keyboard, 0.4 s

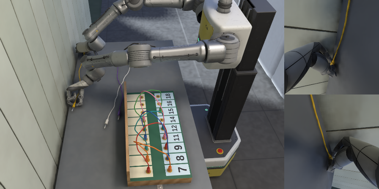R -388 1049 1457, -7 71 70, -100 -5 -5, 2, tips 17 37 122, 19 62 124, 7 48 70, -11 45 62. L -368 1049 964, -11 71 -70, 99 5 -11, 2, tips 17 -37 122, 19 -63 123, 7 -47 71, -11 -45 62. Base. Camera 1056, 0 71 71, 100 0 0

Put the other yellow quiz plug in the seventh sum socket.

R> d7 r23 s20 k5 e1 j1 x1 thumb 0 -1 0 index -1 1 1 middle 0 0 -1 ring 0 1 -1 L> d12 r33 s1 i5 q2 j1 x2 thumb 0 1 0 index -1 -1 1 middle 0 -1 -2 ring 0 -1 -2
